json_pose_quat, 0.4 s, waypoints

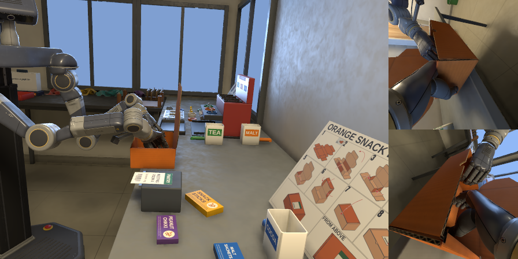R 607 169 797, 43 27 -86, -46 89 5, 66, tips 11 7 124, 20 88 125, 4 88 125, -13 89 122, -27 91 109. L 520 311 809, 58 29 -76, -46 89 -1, 5, tips 13 -38 124, 21 -58 124, 4 -58 125, -13 -58 121, -29 -58 109. Base. Camera 1124 -783 1204, -35 90 -25, 92 38 6
{"right": {"position": [0.607, 0.169, 0.797], "rotation": [0.249, -0.222, 0.939, 0.086], "gripper": 0.066, "thumb": [0.011, 0.007, 0.124], "index": [0.020, 0.088, 0.125], "middle": [0.004, 0.088, 0.125], "ring": [-0.013, 0.089, 0.122], "little": [-0.027, 0.091, 0.109]}, "left": {"position": [0.520, 0.311, 0.809], "rotation": [0.341, -0.225, 0.910, 0.077], "gripper": 0.005, "thumb": [0.013, -0.038, 0.124], "index": [0.021, -0.058, 0.124], "middle": [0.004, -0.058, 0.125], "ring": [-0.013, -0.058, 0.121], "little": [-0.029, -0.058, 0.109]}, "base": [0.000, 0.000, 0.000]}

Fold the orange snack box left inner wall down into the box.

{"right": {"position": [0.608, 0.168, 0.789], "rotation": [0.251, -0.223, 0.938, 0.082], "gripper": 0.067, "thumb": [0.015, 0.006, 0.124], "index": [0.021, 0.087, 0.125]}, "left": {"position": [0.522, 0.310, 0.786], "rotation": [0.336, -0.223, 0.912, 0.079], "gripper": 0.000, "thumb": [0.016, -0.049, 0.120], "index": [0.021, -0.057, 0.124], "middle": [0.004, -0.054, 0.124], "ring": [-0.013, -0.057, 0.121], "little": [-0.027, -0.056, 0.109]}, "base": [0.000, 0.000, -0.001]}
